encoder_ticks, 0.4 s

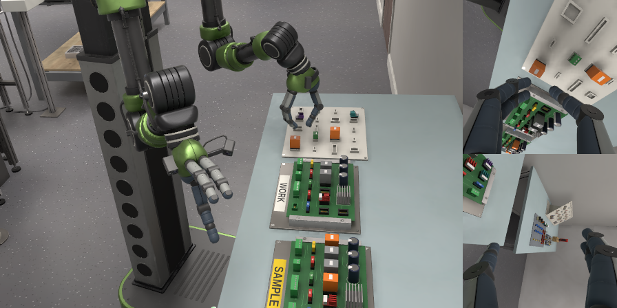R joints 44 6 129 1 -109 -1, 460 -582 257, 67 -62 -41, 30 -28 91, 126, tips 0 -75 146, 12 74 147, -12 74 147. L joints -33 -4 122 -27 -96 -113, 419 29 91, 2 -23 -97, 79 60 -13, 29, tips 0 23 146, 12 -22 147, -12 -22 146. Torso joints 693. Base. Camera 775 -1138 787, -37 75 -54, 91 40 -8
2549,2117,3511,2055,811,2041,126,0,-75,146,12,74,147,-12,74,147,1671,2000,3434,1736,961,764,29,0,23,146,12,-22,147,-12,-22,146,693,0,0,2048

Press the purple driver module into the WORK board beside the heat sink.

2549,2117,3511,2055,812,2041,126,0,-75,146,12,74,147,-12,74,147,1876,1831,3548,1846,1122,569,28,0,24,146,12,-22,146,-12,-21,146,693,0,0,2048
